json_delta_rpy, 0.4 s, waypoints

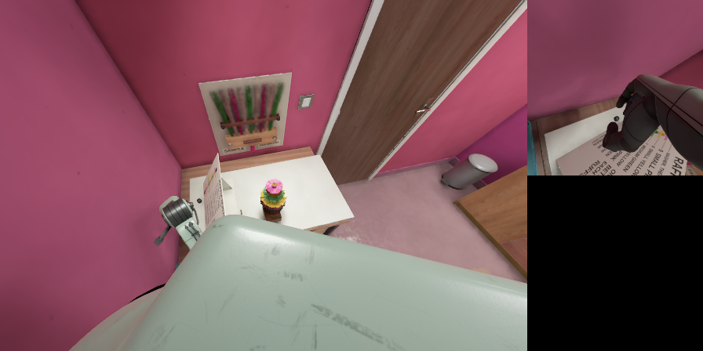R 466 -258 265, -2 -5 -100, 91 -41 0, 22, tips 22 28 129, 22 85 131, 8 52 90, -14 49 80. Base. Head -76 55. Camera 48 -70 997, 14 -56 -82, -97 -24 0

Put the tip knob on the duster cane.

{"arm": {"position": {"x": 42.5, "y": -97.9, "z": -102.3}, "rotation": {"roll": -5.0, "pitch": 2.5, "yaw": -14.7}, "thumb": {"thumb_x": 0.1, "thumb_y": 0.1, "thumb_z": 0.1}, "index": {"index_x": -0.2, "index_y": -0.3, "index_z": -0.1}, "middle": {"middle_x": 0.0, "middle_y": 0.1, "middle_z": -0.4}, "ring": {"ring_x": 0.0, "ring_y": 0.0, "ring_z": -0.5}}, "base": {"forward": 0.3, "left": 0.0, "turn_left": 0.0}, "head": {"pan": 0.1, "tilt": 0.0}}
